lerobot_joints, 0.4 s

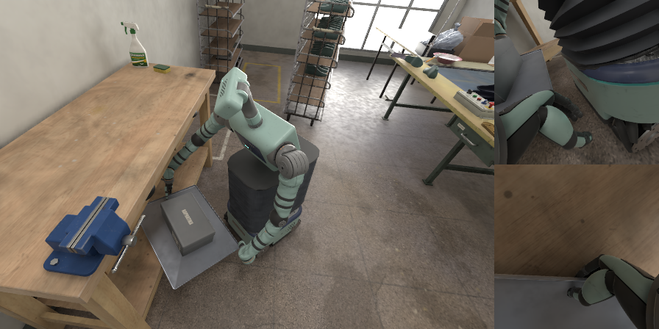R joints 36 42 -20 46 -120 51 -85, 518 -410 271, 52 61 -59, -38 -46 -80, 0, tips 11 35 103, 17 46 104, 3 48 104. L joints 32 10 -15 38 79 -71 -80, 280 147 180, -39 3 -92, 0 100 4, 28, tips 13 -18 104, 17 -57 105, 4 -61 105. Torso joints 20. Camera 770 634 1490, -50 -55 -67, -78 62 7
{"right_j1.pos": 35.7, "right_j2.pos": 41.5, "right_j3.pos": -20.1, "right_j4.pos": 46.4, "right_j5.pos": -120.3, "right_j6.pos": 51.0, "right_j7.pos": -85.1, "right_grip.pos": 0, "right_thumb_x.pos": 10.7, "right_thumb_y.pos": 34.8, "right_thumb_z.pos": 103.2, "right_index_x.pos": 17.0, "right_index_y.pos": 46.2, "right_index_z.pos": 103.5, "right_middle_x.pos": 3.2, "right_middle_y.pos": 48.0, "right_middle_z.pos": 104.0, "left_j1.pos": 32.0, "left_j2.pos": 10.1, "left_j3.pos": -14.7, "left_j4.pos": 37.9, "left_j5.pos": 79.0, "left_j6.pos": -71.4, "left_j7.pos": -80.4, "left_grip.pos": 35, "left_thumb_x.pos": 12.9, "left_thumb_y.pos": -18.4, "left_thumb_z.pos": 104.4, "left_index_x.pos": 17.4, "left_index_y.pos": -57.2, "left_index_z.pos": 105.1, "left_middle_x.pos": 3.8, "left_middle_y.pos": -60.8, "left_middle_z.pos": 105.0, "t1.pos": 19.8}

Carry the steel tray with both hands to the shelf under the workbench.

{"right_j1.pos": 36.2, "right_j2.pos": 41.5, "right_j3.pos": -20.6, "right_j4.pos": 45.8, "right_j5.pos": -121.3, "right_j6.pos": 50.9, "right_j7.pos": -83.8, "right_grip.pos": 0, "right_thumb_x.pos": 26.9, "right_thumb_y.pos": 68.6, "right_thumb_z.pos": 80.4, "right_index_x.pos": 16.9, "right_index_y.pos": 26.8, "right_index_z.pos": 93.2, "right_middle_x.pos": 4.2, "right_middle_y.pos": 34.9, "right_middle_z.pos": 95.8, "left_j1.pos": 34.0, "left_j2.pos": 6.1, "left_j3.pos": -16.5, "left_j4.pos": 36.2, "left_j5.pos": 75.9, "left_j6.pos": -68.0, "left_j7.pos": -77.8, "left_grip.pos": 20, "left_thumb_x.pos": 12.9, "left_thumb_y.pos": -24.6, "left_thumb_z.pos": 104.4, "left_index_x.pos": 17.4, "left_index_y.pos": -50.9, "left_index_z.pos": 105.1, "left_middle_x.pos": 3.0, "left_middle_y.pos": -53.8, "left_middle_z.pos": 104.9, "t1.pos": 19.3}
